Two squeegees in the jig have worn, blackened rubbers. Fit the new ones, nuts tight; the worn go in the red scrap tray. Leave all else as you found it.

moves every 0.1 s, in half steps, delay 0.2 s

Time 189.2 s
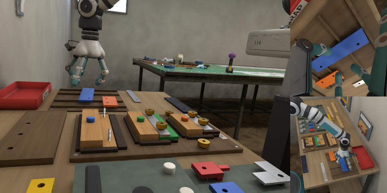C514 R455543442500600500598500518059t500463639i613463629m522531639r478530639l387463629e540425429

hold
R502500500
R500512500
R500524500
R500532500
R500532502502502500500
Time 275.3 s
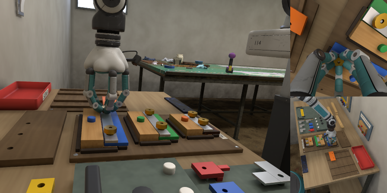C514 R480546381500600500464500407019t500482646i517494646m510514646r491514645l484495646e549410399

R502496501500606500500
R502496501500608500500
R502498501498608500500
R502498501498606500500
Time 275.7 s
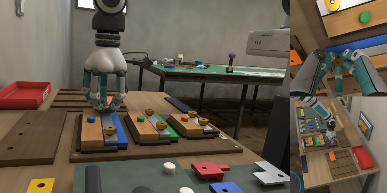C514 R480546381500600500408500460019t500482646i517494646m510514646r491514645l484495646e549410399

R503496503500606500500
R502496501500608500500
R502496501500608500500
R500496502500606500500
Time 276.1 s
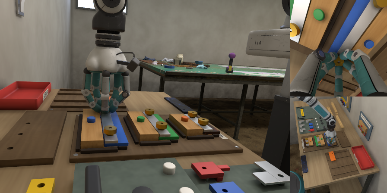C514 R480546381500600500408500538019t500483646i517494646m510514646r491514645l485495646e549410399

R500496502500606500500m492483489r506487492l515506491
R500498502500608502500
R502498501500608502500
R502496501500606500500
